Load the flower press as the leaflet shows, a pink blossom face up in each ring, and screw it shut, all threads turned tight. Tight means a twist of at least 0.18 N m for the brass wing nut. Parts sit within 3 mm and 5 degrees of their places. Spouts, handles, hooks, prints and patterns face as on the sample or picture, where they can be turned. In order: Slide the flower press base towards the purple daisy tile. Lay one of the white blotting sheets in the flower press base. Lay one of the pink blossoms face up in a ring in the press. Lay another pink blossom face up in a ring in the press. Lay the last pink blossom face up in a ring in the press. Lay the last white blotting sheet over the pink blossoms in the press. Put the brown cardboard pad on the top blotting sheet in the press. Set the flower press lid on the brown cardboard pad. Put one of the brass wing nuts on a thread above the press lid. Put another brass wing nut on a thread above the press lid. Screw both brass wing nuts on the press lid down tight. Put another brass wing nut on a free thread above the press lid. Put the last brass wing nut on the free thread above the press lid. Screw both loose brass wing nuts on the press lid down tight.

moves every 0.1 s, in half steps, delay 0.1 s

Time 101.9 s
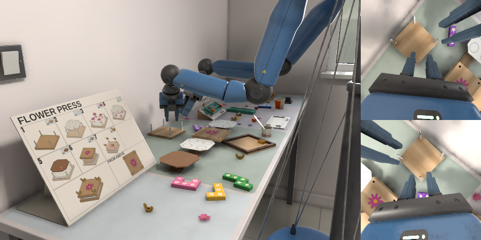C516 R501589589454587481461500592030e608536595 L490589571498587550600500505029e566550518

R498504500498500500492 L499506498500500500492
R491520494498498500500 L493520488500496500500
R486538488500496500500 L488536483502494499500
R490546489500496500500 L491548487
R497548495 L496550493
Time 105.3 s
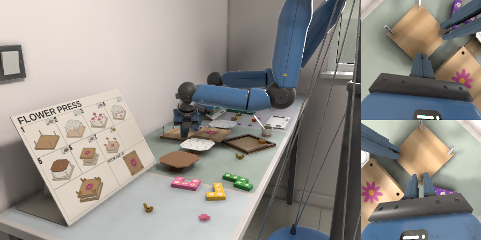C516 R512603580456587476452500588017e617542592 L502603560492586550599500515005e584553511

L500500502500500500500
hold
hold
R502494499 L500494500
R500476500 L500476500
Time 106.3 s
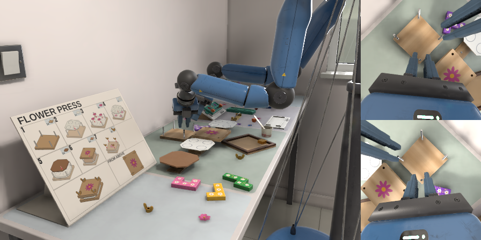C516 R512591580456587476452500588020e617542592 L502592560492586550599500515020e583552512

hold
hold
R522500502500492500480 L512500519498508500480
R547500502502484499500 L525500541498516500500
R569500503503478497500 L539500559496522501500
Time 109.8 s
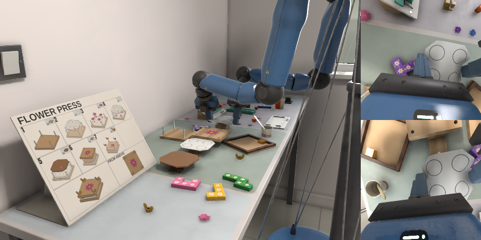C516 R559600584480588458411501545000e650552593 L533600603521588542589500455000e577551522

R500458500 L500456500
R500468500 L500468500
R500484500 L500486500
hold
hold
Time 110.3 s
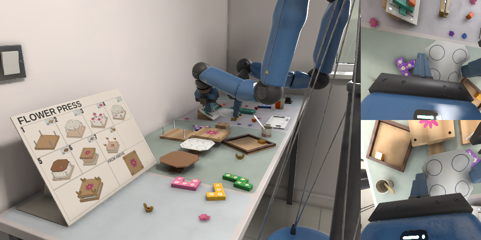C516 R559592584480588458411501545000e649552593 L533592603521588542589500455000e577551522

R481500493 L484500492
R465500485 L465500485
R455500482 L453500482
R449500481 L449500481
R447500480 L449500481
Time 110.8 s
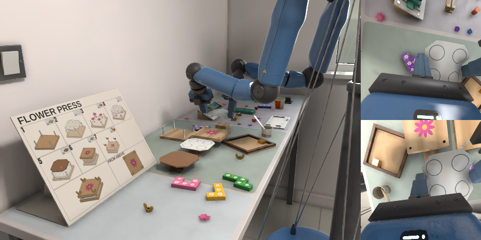C516 R553592582480588458410501545000e643551594 L527592600521588542589500455000e574551523

R451500481 L451500481
R455498482 L455498482
R462498486 L463498484
R479498493 L477500492
hold
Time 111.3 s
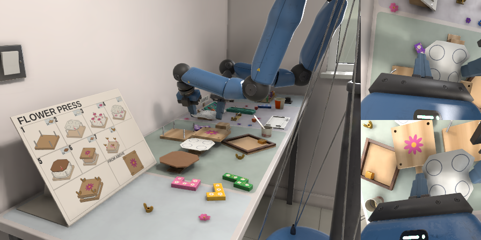C516 R539592577480588458410501545000e631548594 L513592596521588542589500455000e566549526

R500500500
hold
hold
hold
hold
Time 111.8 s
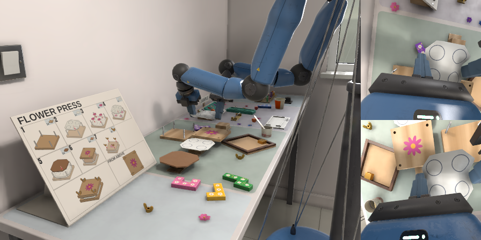C516 R539592577480588458411501545000e630548594 L513592596521588542589500455000e566548526

R487500495 L487498495
R476500490 L474498489
R468498488 L468500488
R466500489 L468500488
R466498489 L469500486
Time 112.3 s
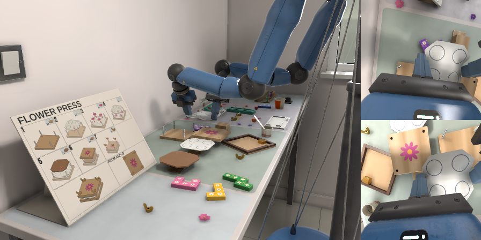C516 R533592575480588458410501545000e626546594 L507592593521588542589500455000e563548526

R468498488 L468500488
R470498486 L468498488
R468498488 L468498488
R468500488 L469500486
R468500488 L466500487
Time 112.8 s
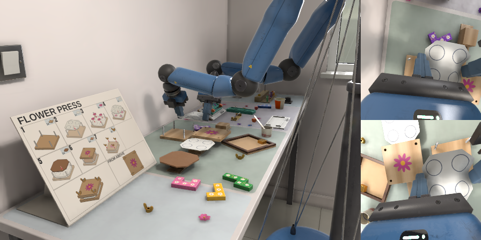C516 R524592571480588458410501545000e617542593 L498592590521588542589500455000e557545528

R468498488 L468500488
R468498488 L468498488
R468500488 L468498488
R468500490 L468498488
R468500490 L468502488500498500500
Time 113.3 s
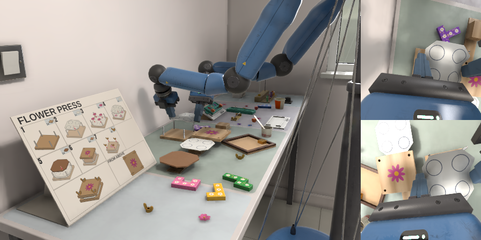C516 R515592568480588458410501545000e608537592 L489592587521588542589500455000e550542528

R470504488 L472506489
R482514491 L482514491
R493524496 L491524496
R498530500 L498530500
R502532500 L500532502
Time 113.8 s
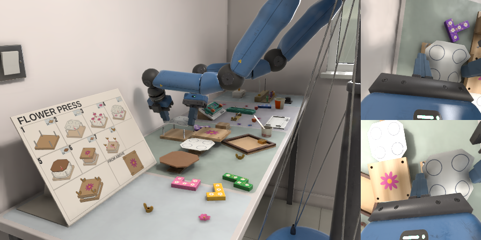C516 R510596566480588458410501545000e601531591 L483596584521588542590500456000e545539529

R502530500 L500532502
R500530500 L500530500
R500526500 L498524500
R502518499 L498518500
R504508499 L498508501
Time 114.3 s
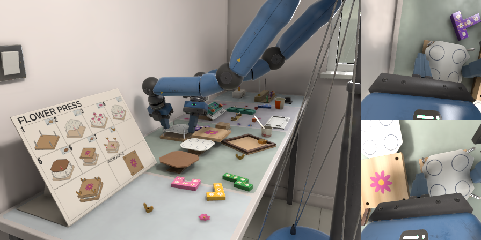C516 R510604566480588458411501545000e599529591 L483604585521588542590500456000e543539529

R507502498 L498502501
R507500498 L495500503
R505500497
R502498499 L498498501
R502496500 L498496500
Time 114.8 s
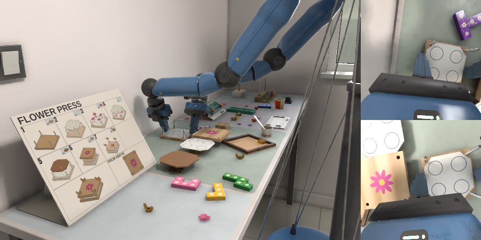C516 R511605565480588458411501545000e600530591 L482605585521588542590500456000e542538530

R502484499 L498484501
R504472499 L498470501
R507458498 L497458503
R507452498 L495452503
R505456497 L495456503
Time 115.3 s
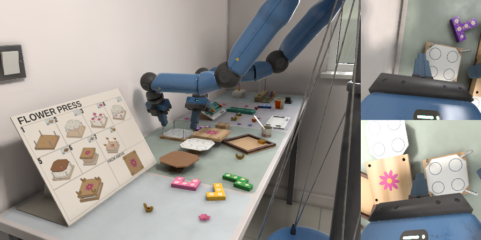C516 R512597565479588458411500545000e603533591 L481598586521588542590500456000e542538530

R505468497500498500500 L496466501
R500482498 L498482500
L500494500
R500498500
hold
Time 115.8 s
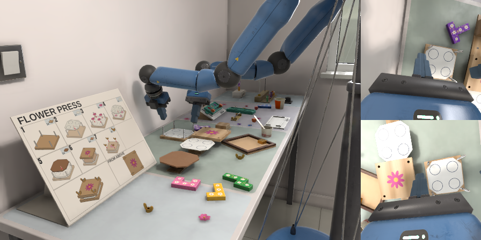C516 R513592565480588458410500544000e604534591 L480592586521588542590500456000e542537530

R503500503 L501500504500500500539
R515500516500504500500 L511500523500494502500
R527500532500508500500 L521500549498488501500
R540500547500512500500 L533500572496482501500
R549500558500514500500 L540500588496478501500
R552500563500514500500 L542502593496476501500
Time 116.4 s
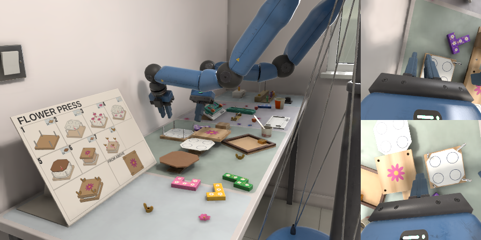C516 R518592571477588459413500549000e611539593 L484592596517589542593500464029e545538533

R552500563500514500500 L542502593498476501500
R553500561500514498500 L541502593498476500500
R553502561500514498500 L541502593498476500500
R552500565500514500500 L541502593500476502500
R557500568500514500500 L541504591500476502500
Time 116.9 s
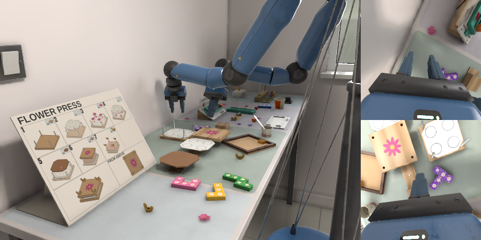C516 R533592588472589463420501560000e628547597 L496593622507591542599499486039e551538544

R562500571500516500500 L538508586500478502500
R562500573500516500500 L534512577502480500500
R550500562500514500500 L523514549502486500500
R538500545500510500500 L511514523500494500500
R519500523 L502508507500498500500
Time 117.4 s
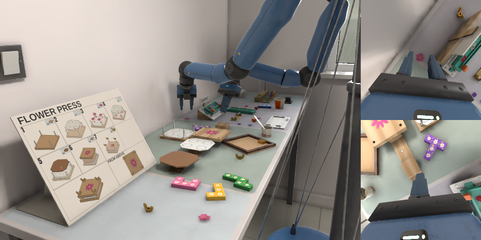C516 R549592607467588467430500571000e642551598 L506596643498591542600500505039e555534555

hold
R500500500
L500498500
R500500500500502500500
hold
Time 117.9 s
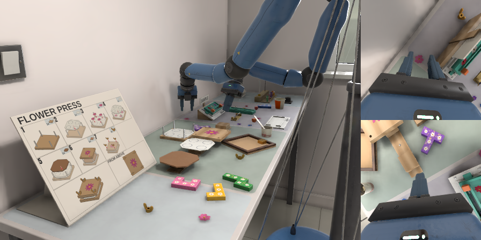C516 R551592610466588467431500573000e644551598 L506597644498591542600500506039e555533556

hold
hold
hold
L500520502
L500538502
L500540500
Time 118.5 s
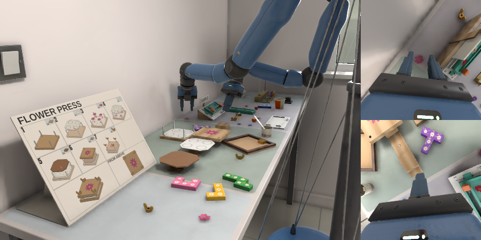C516 R551592610466588468432500573000e644551598 L506598644497591542600500506039e554533556

L500532502
L500526500
L500522498
L500512498
L500502500
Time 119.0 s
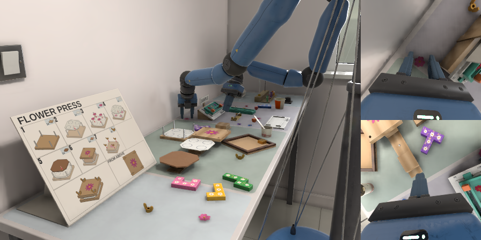C516 R551592611466588468432500573000e644551598 L506607645498591542600500506039e553530558

hold
L500498500500498500487
hold
L500500500500500500500
hold
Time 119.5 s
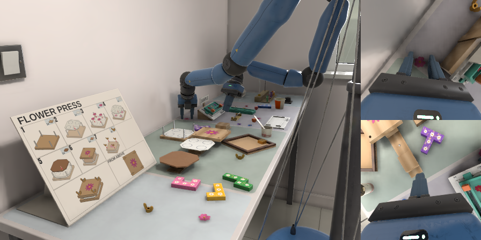C516 R551592610466588468432500573000e644551598 L506608645497591542600500507039e553530558

hold
hold
hold
hold
L502486500
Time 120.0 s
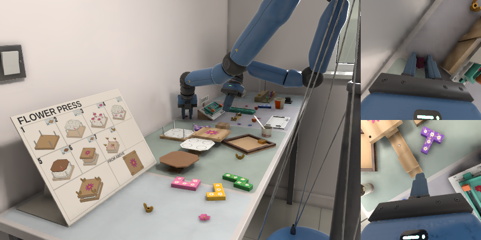C516 R551592610466588468432500573000e644551598 L506608645497591542600500507026e553530559

L502466500
L500452498
L500450498
L500462500
L500484500
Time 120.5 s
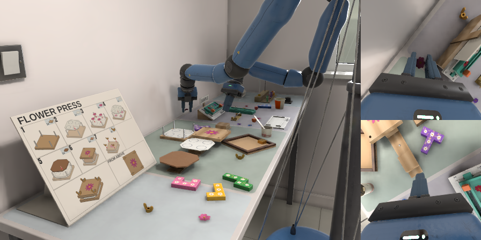C516 R551592610466588468432500573000e644551598 L506597645497591542600500507026e555533556

hold
hold
hold
R504500501500500500539 L500498498
R522500512500508498500 L500494494
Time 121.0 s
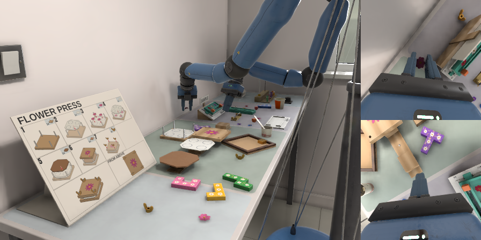C516 R551592611466588468432500573000e644551598 L506597644497591542600500507026e555533556

R541500525503518497500 L496492483500498500500
R561502538503528495500 L491488454500494500500
R573502545503532495500 L485486428500490500500
R574502543501532496500 L481488413500488500500
R566502539501532496500 L478488408500488500500
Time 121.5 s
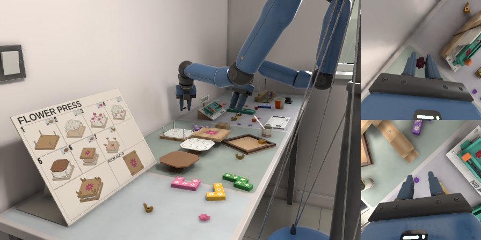C516 R566592620463590477450501586039e654552594 L503594633495591542599500512026e557538548

R561502538503530497500 L478490406500488500500
R559502537502528499500 L478492408500488500500
R559504537502526499500 L478494408498488500500
R557506535502526499500 L480494408498488500500
R555506535500526500500 L480496408500488500500
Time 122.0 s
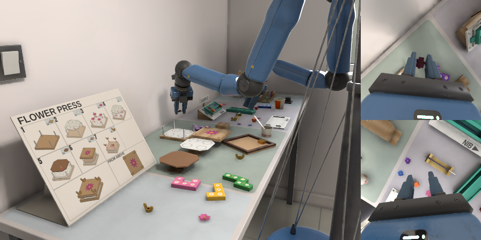C516 R583593630460591489475501597039e666552586 L497591606490591541597500524026e563546532

R553508534500524500500 L479500412500488500500
R541514525502520500500 L485508430500490500500
R529520518502514500500 L489514452500492500500
R514514510 L494510476
hold
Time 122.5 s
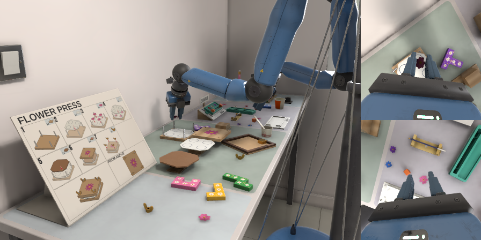C516 R594596637458591497493500600039e671551578 L493592588487590541595500532026e568550523

R500500502
hold
L500500500
hold
hold
L500500500
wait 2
R500520500 L500520498
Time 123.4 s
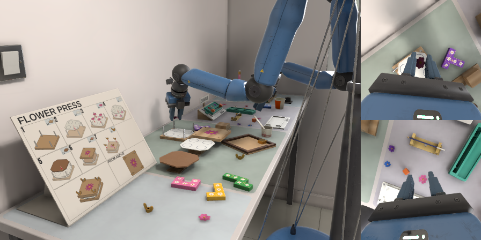C516 R594597637458591497493500600039e671551578 L493593587486591540595500532026e568550522

R500540502 L500540498
R501542502 L500540500
R499532504500502500500 L498532500
R500526502 L500526500
R500522500500500500500 L500520500
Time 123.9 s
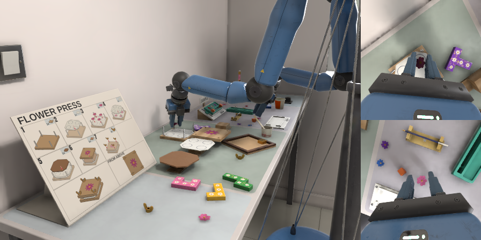C516 R594605638458591497494500600039e670551578 L492601587486591540595500532026e569550522

R502512499 L500512500
hold
hold
R500500500500500500487 L500498500500500500504
hold
hold
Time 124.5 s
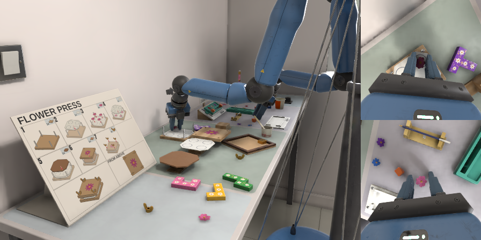C516 R594608638458591497494500600039e670551578 L492604587486590540595500532026e569550522

hold
L500500500500500500504
hold
R500496500
R500476500
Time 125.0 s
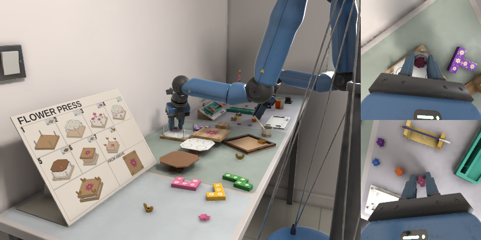C516 R594608638458591497494500600026e670551578 L492604587486591540595500532034e569550522

R500456500 L502494500
R500450498 L502474500
R500454498 L500452498
R500472500 L500444500
L500448500
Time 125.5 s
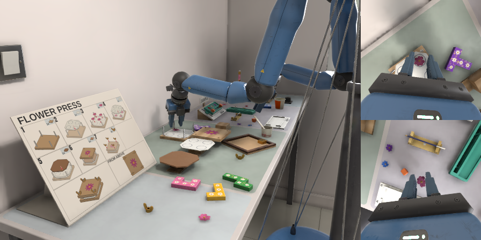C516 R594598638458591497494500600026e670551578 L492599587486590540595500532034e569550522

L500470500
R500500500 L500490500
hold
hold
R500482500 L500480500
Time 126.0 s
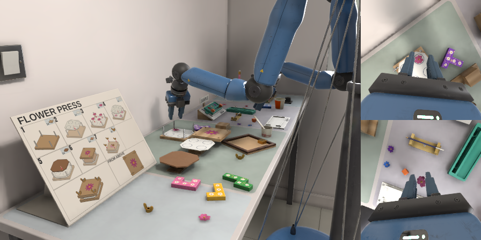C516 R594597638458591497494500600026e670551578 L492592587486591540595500532034e568550523

R500468500 L500460500
R500474500 L500454500
R500488500 L500460500
L500476500
L500492500
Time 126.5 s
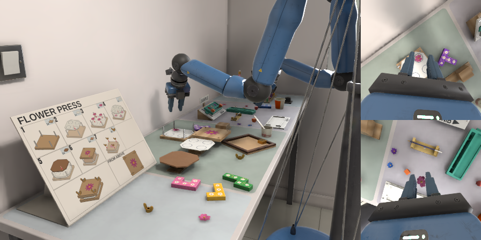C516 R594592638458591497494500600026e670551579 L492582587486590540595500533034e567549523

hold
hold
B500501503
B500503513
B500506528
B499509542
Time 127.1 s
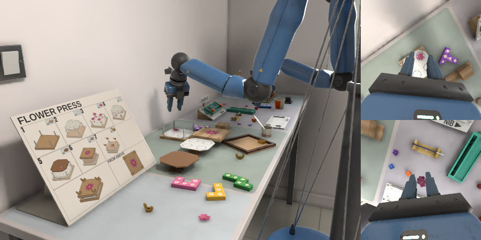C516 R591592636458591496491500600026e669551579 L491582583485591540594500535034e566549522

L497500495500500500500 B499512552
B499514561
B499516568
B499516571
B499516570
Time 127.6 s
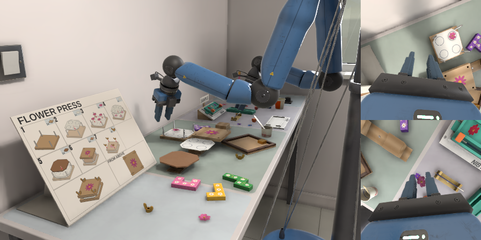C516 R566592616460591487469500595026e656551579 L480582542477591535583500555034e567549502

B498515567
B498514562
B499511553
B500509541
B500506529
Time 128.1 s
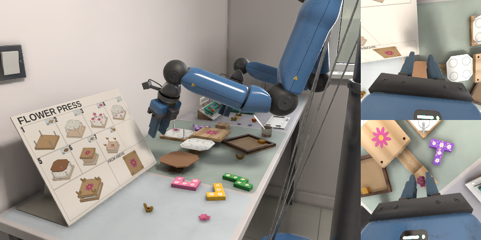C516 R545592590464591478447500585026e641551575 L479582498469591529568500573034e574549478

B500503515
hold
hold
hold
hold
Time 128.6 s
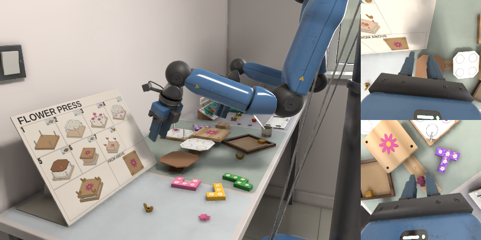C516 R543592587465591476444500583026e637551574 L480582492468591528565500576034e576549474

hold
R481498493500502500500 L510504476500494500505
R462498488500506500500 L520508452499486498500
R442496485500508500500 L530510431499478498500
R432496483500508500500 L537514419499472498500
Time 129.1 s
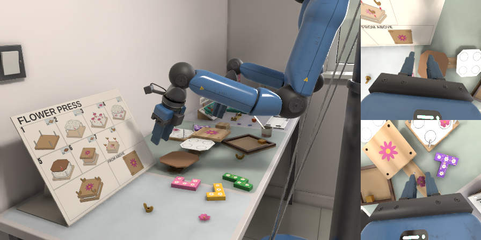C516 R537592585465591477447500585026e634552575 L483583484467591525560500580038e579550473

R427496479500508500500 L539516411499472498500
R425496479500510500500 L540514409499472498500
R425496479500510500500 L540514409499470498500
R426496481500510500500 L540516409498470500500
R426496481500510500500 L540514409498472500500
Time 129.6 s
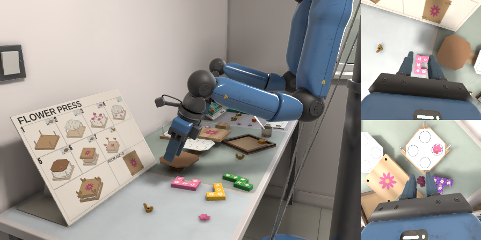C516 R516591579463591481454500589026e617552580 L494587459463592514535500594039e590552470

R424496481500510502500 L539514411498472500500
R425496479500510502500 L539516411500470502500
R427498479502510500500 L539518411500470502500
R429500480500510500500 L539520411500472502500
R430504482500510502500 L536520414500474502500
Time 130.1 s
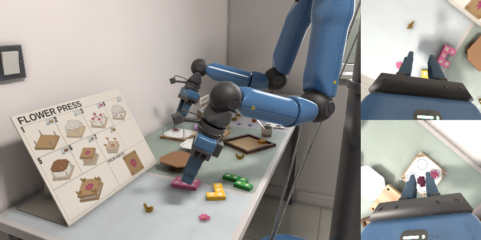C516 R495591574461591485463500593026e599550580 L505592434459591503508500600039e597552471

R446512486500506502500 L529524433500480502500
R465516491500504502500 L519524457500486502500
R484510496 L509514480498492501500
R496502499 L503504495
hold
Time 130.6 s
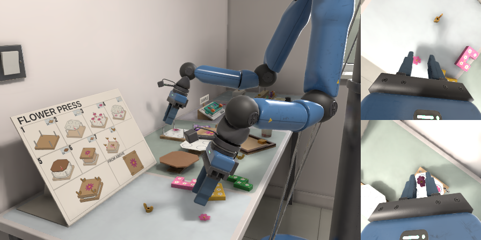C516 R484593571460591486468500595026e588546579 L510597421458591497494500600039e598553471

hold
hold
hold
R502520500 L500500500500510498500
R504538501 L502502499500520498500
R506540501 L502502499500528498500
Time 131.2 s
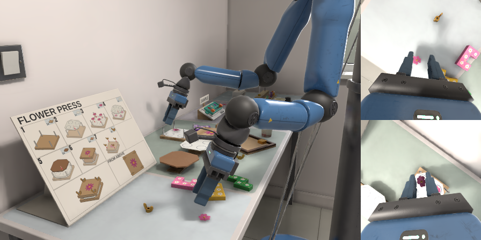C516 R484594571460590486468500595026e588546579 L510597421458591498495500600039e598553470

R504532501 L502504499500534498500
R502526500 L502504499500536500500
R500520500500500498500 L502506499500536500500
R500510500 L502508499502536500500
R500502500 L502512499501534502500
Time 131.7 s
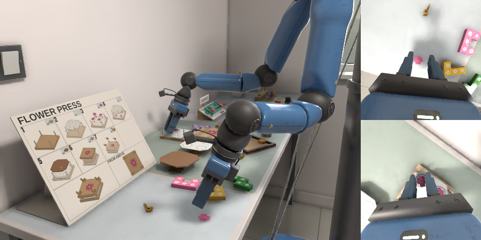C516 R485603571460591486468500595026e588546579 L511598421460591510525500597039e594552466

L502526500501522502500
L502540500500510500500
L502538500
L500528500
L500514500
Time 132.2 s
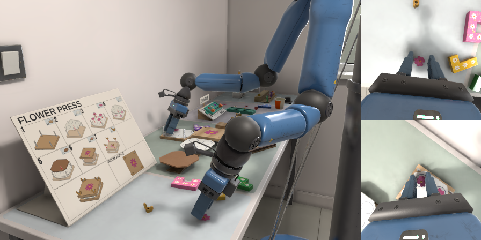C516 R485604571461591486468500595026e588546579 L512606420463591519545500589039e592552464

L500502500
hold
R500500500500500500504 L502500500500500500487
hold
hold
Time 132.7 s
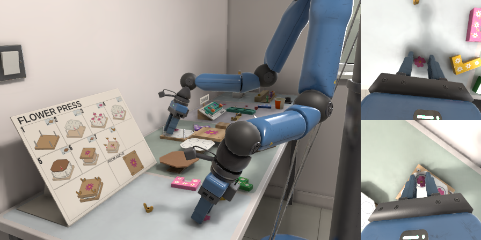C516 R485604571461591486468500595026e588546579 L512608420463591519545500589039e592552464

hold
hold
hold
hold
hold
